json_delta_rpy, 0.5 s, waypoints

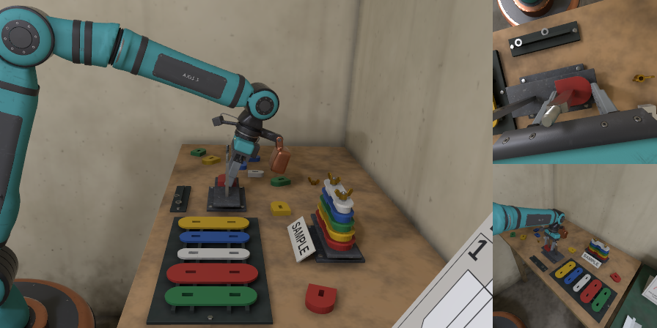R 617 288 47, -33 -7 -94, -21 98 0, 60. Camera 830 -779 465, -15 93 -33, 99 17 3

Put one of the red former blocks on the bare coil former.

{"arm": {"position": {"x": 0.6, "y": -0.7, "z": -1.4}, "rotation": {"roll": -0.1, "pitch": 0.0, "yaw": 0.0}, "grip": 0.63}}
